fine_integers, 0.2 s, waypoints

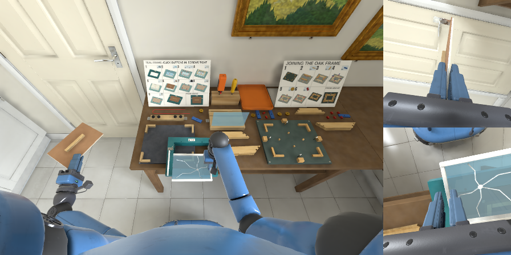R 417 -101 64, -9 4 -99, -1 100 4, 14. L 414 501 182, 100 9 0, 0 0 -100, 10. Base. Head 0 55. Camera 103 0 858, 57 0 -82, 0 -100 0
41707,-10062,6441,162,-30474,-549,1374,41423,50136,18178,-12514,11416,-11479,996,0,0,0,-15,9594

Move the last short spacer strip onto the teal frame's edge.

41619,-9957,5315,161,-30476,-552,1374,41416,50130,18223,-12474,11396,-11486,0,-16,-11,0,-36,9602
